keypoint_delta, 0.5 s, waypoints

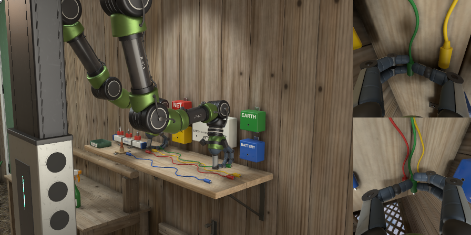R 192 460 1529, 34 91 24, 57 -41 72, 3, tips 0 -8 125, 12 10 130, -12 14 131. L -85 503 1986, 28 94 22, -83 35 -44, 4, tips 0 8 122, 12 -12 129, -12 -14 130. Base. Camera 499, 0 17 99, 100 1 0

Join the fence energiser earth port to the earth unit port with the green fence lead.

R527454493475498531458502530t500516489i500483490m500481488 L506451449520496485516499468t500487493i500517490m500518490 B500500500
